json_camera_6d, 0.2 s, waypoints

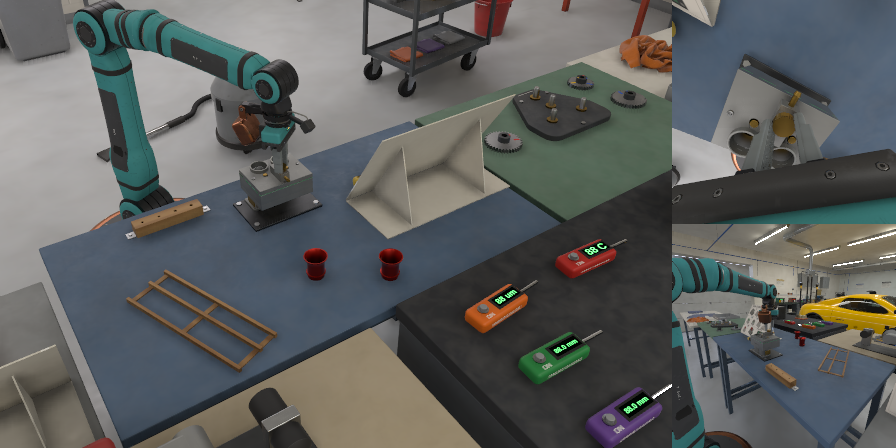R -137 -148 1597, 0 78 62, -28 60 -75, 25. Base. Camera 1030, 0 -78 -62
{"arm": {"position": [-0.137, -0.148, 1.597], "rotation": [0.959, 0.174, -0.225, -0.285, 0.596, -0.751], "gripper": 0.025}, "base": [0.000, 0.000, 0.000]}

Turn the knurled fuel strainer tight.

{"arm": {"position": [-0.136, -0.148, 1.597], "rotation": [1.000, -0.005, 0.001, 0.004, 0.622, -0.783], "gripper": 0.036}, "base": [0.000, 0.000, 0.000]}
